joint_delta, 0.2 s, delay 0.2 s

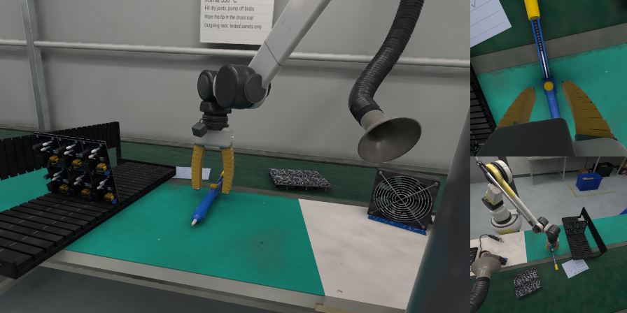R joints -44 46 136 1 91 45, 466 425 25, -2 0 -100, -2 -100 0, 59. Torso joints 27. Camera -120 290 282, 96 13 -26, 15 -99 6

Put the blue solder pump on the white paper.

R500520520500500500499
